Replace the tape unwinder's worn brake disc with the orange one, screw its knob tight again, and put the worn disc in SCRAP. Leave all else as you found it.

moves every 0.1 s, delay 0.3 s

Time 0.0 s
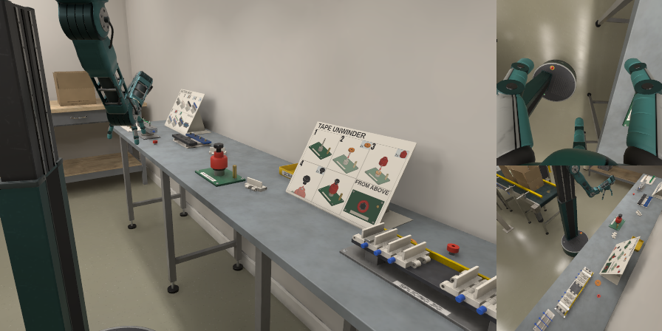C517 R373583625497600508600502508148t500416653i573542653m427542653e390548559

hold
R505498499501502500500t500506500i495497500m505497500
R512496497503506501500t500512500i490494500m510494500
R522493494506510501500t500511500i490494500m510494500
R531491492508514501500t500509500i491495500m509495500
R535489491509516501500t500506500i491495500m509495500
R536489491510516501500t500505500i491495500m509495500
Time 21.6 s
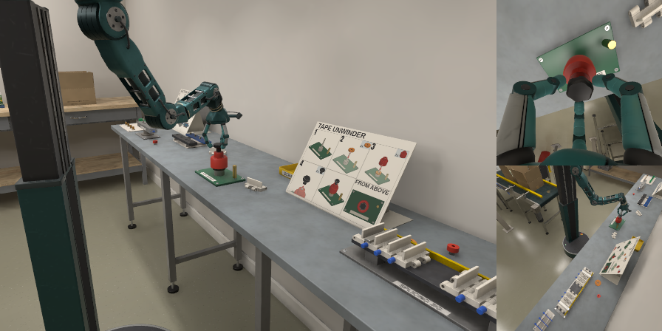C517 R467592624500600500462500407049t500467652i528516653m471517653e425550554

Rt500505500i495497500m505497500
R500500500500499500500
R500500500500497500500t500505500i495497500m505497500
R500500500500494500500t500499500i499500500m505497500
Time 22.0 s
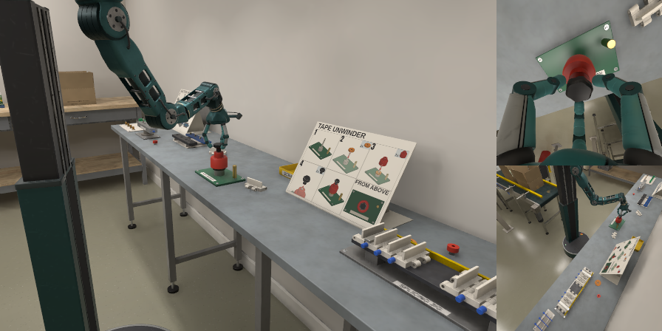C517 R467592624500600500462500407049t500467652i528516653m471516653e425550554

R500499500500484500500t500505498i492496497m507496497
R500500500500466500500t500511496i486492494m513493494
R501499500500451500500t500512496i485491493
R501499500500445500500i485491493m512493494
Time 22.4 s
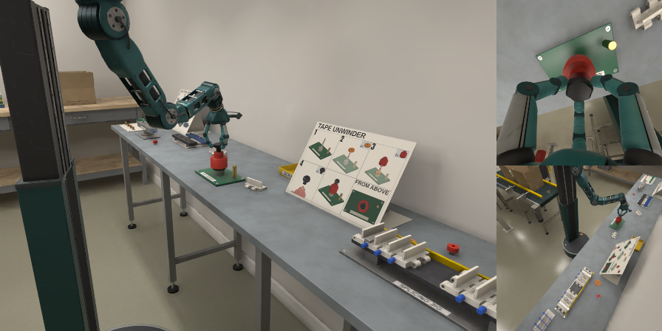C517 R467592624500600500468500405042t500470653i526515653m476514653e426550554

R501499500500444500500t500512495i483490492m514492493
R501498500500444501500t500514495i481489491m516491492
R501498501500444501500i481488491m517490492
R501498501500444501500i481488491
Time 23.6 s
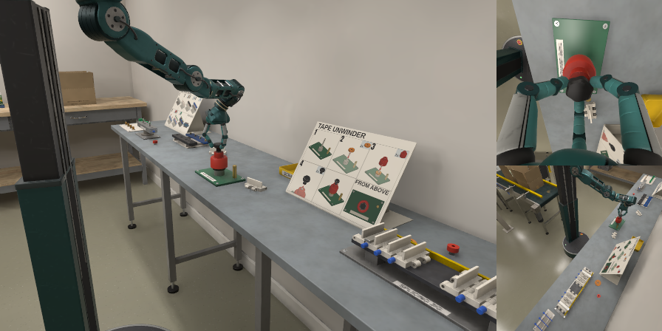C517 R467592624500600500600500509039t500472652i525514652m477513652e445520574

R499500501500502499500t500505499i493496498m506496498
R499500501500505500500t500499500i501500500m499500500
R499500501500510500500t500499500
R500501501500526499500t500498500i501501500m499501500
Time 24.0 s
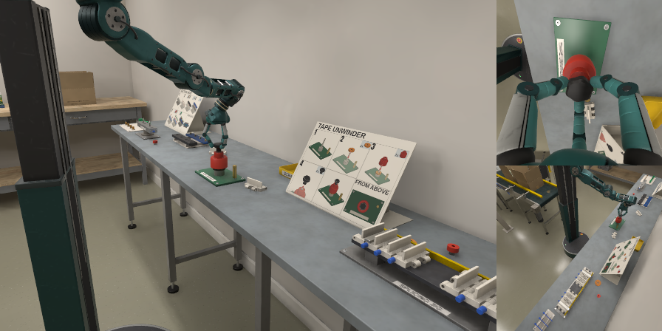C517 R467592624500600500600500509039t500472652i525514652m477513652e446519575

R500501500499542499500t500498500i502501500m499501500
R499501499500553500500t500497500i503502500m499501500
R500500499500556500500m499501499
R500500499500556500500t500499500
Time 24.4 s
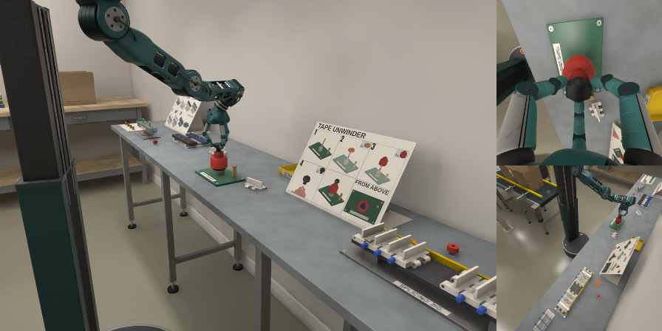C517 R467592625500600500599500484044t500470653i526515653m474515653e444524571

R500500500500556500500m498501500
R499501500500556500500
R499501500500556499500
R499500500500556499500
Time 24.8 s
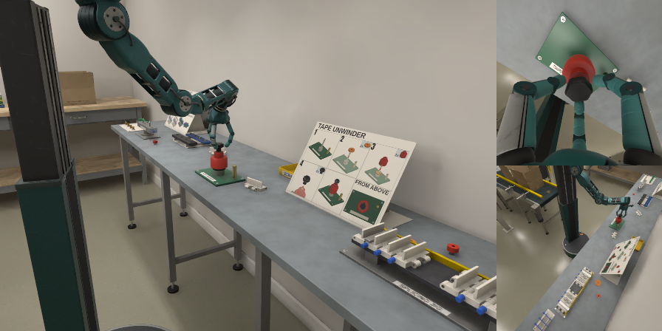C517 R467592624500600499559500419049t500467653i529517653m473516652e437540560

R499500500501554499500
R499500500501536499500
R499500500500515500500
hold
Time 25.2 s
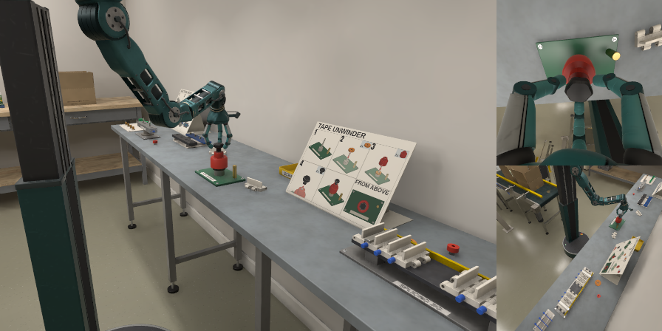C517 R467592624500600500484500401050t500467653i529517653m471517653e428548554

hold
hold
hold
R500500500500499500500t500506500i495497500m505497500
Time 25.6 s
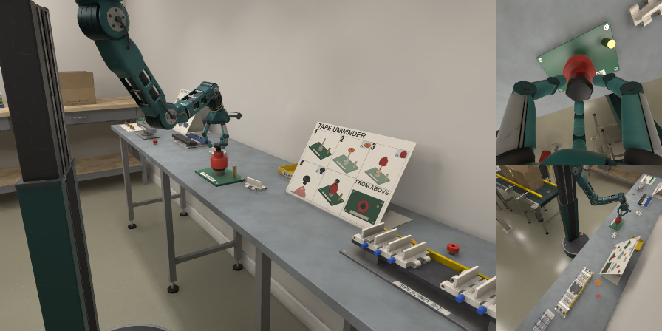C517 R467592624500600500462500408050t500467653i529517653m471517653e425550554

R500500500500498500500
R500499500500495500500t500506500i495497500m505497500
R500499500500490500500t500500499i499499500m505497500
R500499499500474500500t500506498i492496497m507496497
R500499499500456500500t500512496i485492494m513492494
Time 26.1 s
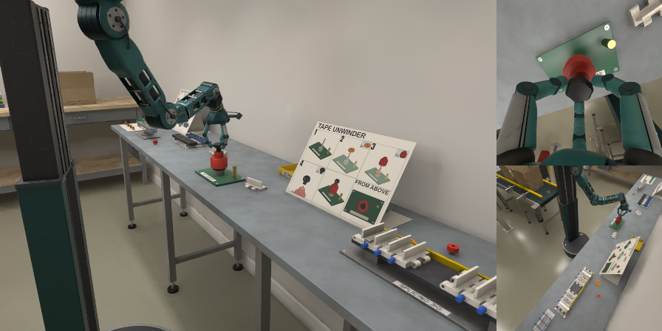C517 R467592624500600500463500407043t500471653i526515653m474515653e426550554

R501499500500445500500t500516495i482489492m516491492
R501499500500443500500t500517494i481489491m517490492
R501499500500443501500t500516494
R500498500500443501500
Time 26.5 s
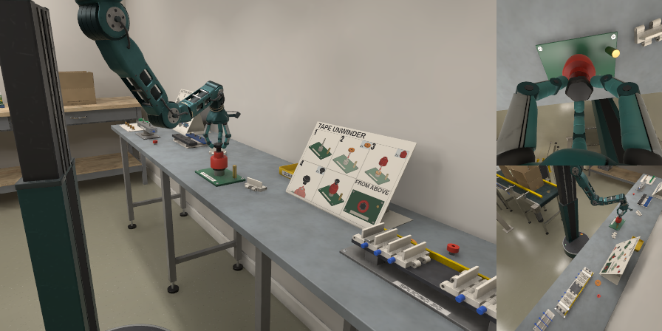C517 R467592624500600499497499400040t500471653i525515653m476514653e429548554

R500498500500443501500
R500498501500444501500
R500498501500450500500
R500498501500455500500
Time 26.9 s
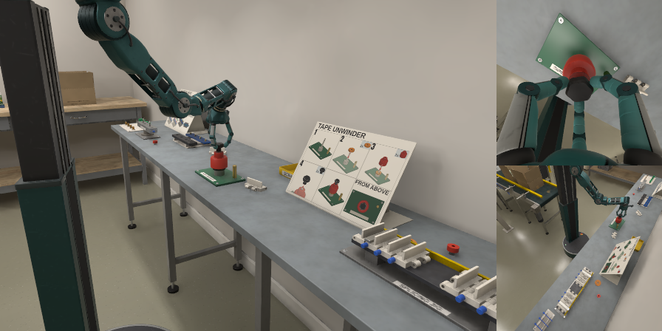C517 R467592624501600500570499429039t500472653i525514653m477514653e437540561

R500497501500463500500
R500497501500479500500
hold
hold
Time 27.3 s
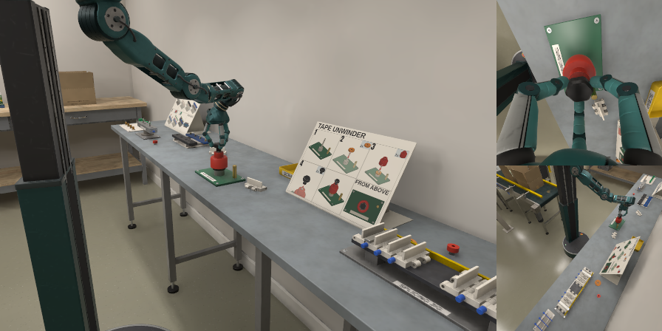C517 R467592624500600500600500493039t500472653i525514653m476514653e444524571

R499499500t500513495i485490493m515491493
R500500500500502500500t500506498i493496497m506496497
R500500500500505500500t500499500i501500500m499500500
R500500500500509500500
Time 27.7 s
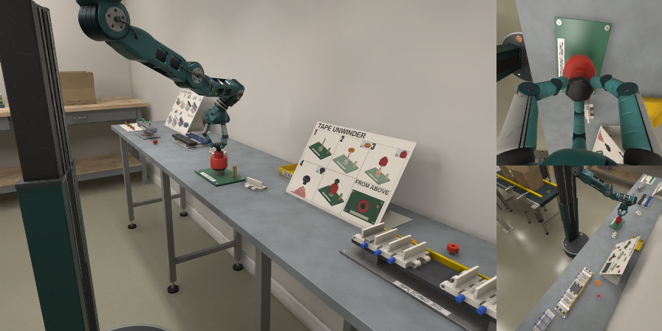C517 R467592624500600500599500512039t500472653i525514653m476514653e446518575

R500500500500523500500t500498500i501501500m499501500
R500501500500538500500t500498500i502501500m499501500
R499501499500548500500t500496500i503502500m497502500
R499500499500553500500
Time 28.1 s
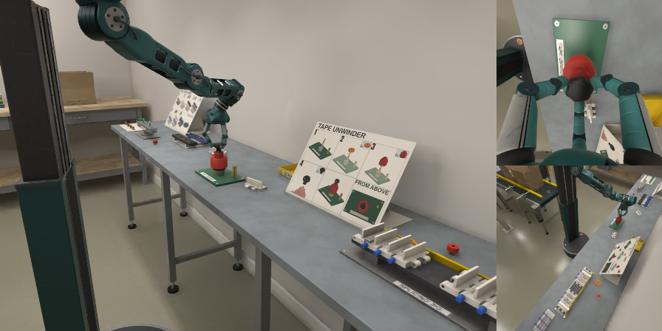C517 R467592624500600500600500505043t500470653i526515653m475515653e445520574

R499500499500556500500t500498500
R499501499500557500500
R499501500500556499500
R500500500500556499500t500501500
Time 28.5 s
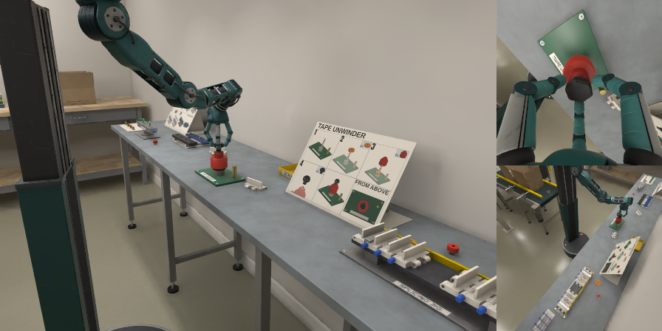C517 R467592624500600500584500446049t500467653i528516653m472516653e440536564

R500500500501556500500
R499500500501556500500
R499500500500543499500
R499500501500521499500
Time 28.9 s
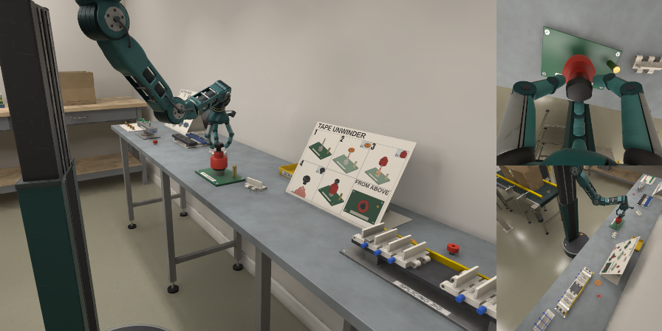C517 R467592624500600499520499402050t500466653i529517653m471517653e431546556

hold
R500501500500500500500
Rt500502500i499499500m502499500
R500500499t500506500i495497500m506497500
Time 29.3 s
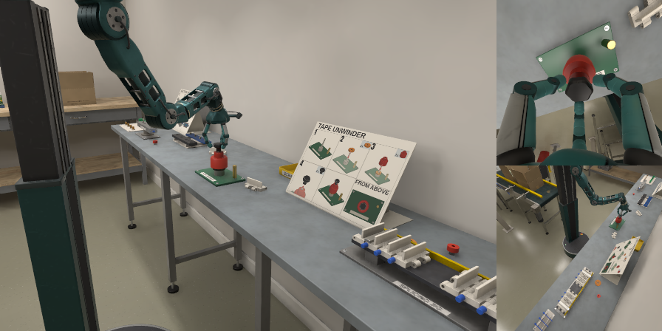C517 R467592624500600500462500407050t500467653i529517653m471517653e425550554

R500499499499498500500
R500499499499496500500t500506500i495497500m506497500
R500500499500494500500t500502499i499499499m502499499
R500500499500481500500t500508497i492495497m509495496
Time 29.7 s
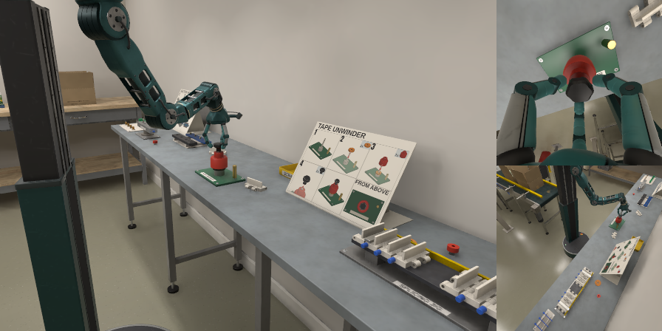C517 R467592624500600500462501407046t500469653i528516653m473516653e425550554

R500500499500462501500t500513494i485491493m516491492
R500499499500448501500t500517493i481489491m520489490
R500499499500444500500m519489491
R500498499500443500500
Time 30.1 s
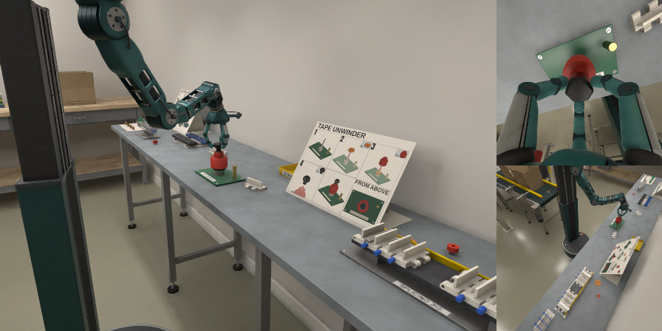C517 R467592624500600500474500403041t500471653i525515653m475514653e426550554

R500498499500443501500
R501498500500442501500
R501497500500443501500
R500497500500447501500
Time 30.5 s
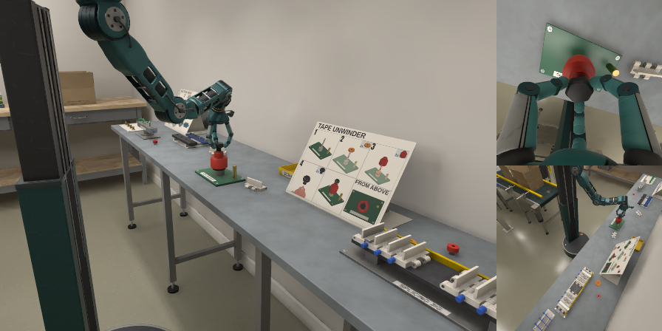C517 R467592624501600499547499412039t500472652i524514652m476514652e434544557

R500497500500453501500
R500497500500459500500
R500497500500473500500
R500497500500488500500
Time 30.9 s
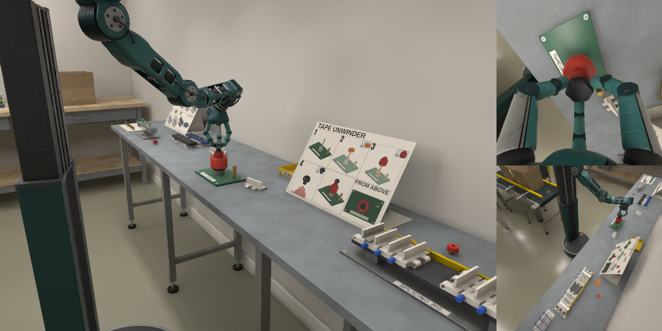C517 R467592624500600500596500472039t500472652i524514652m476514652e442530568

hold
hold
R500498500500501500500t500513496i485491494m515491494
R500499500500502500500t500505498i494497498m506497498
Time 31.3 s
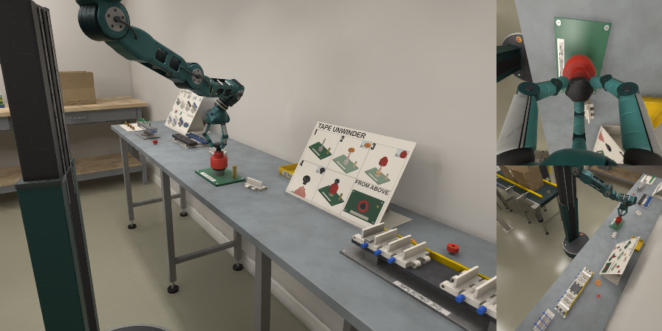C517 R467592624500600500599500512039t500472652i524514652m476514652e446518575

R500500500500505500500t500499500i501500500m499500500
R500500500500509500500t500499500
R500500500500523500500t500499500i501501500m499501500
R500500499500537500500t500498500i502501500m499501500
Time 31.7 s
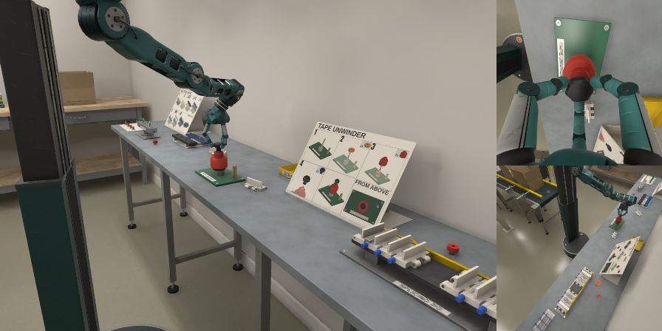C517 R467592624500600500599500510040t500472653i525514652m476514653e446518575

R500501499500548500500t500497500i503502500m498501500
R499501499500553500500t500497499m498501499
R499501499500556500500
R499500499500556500500m499501500
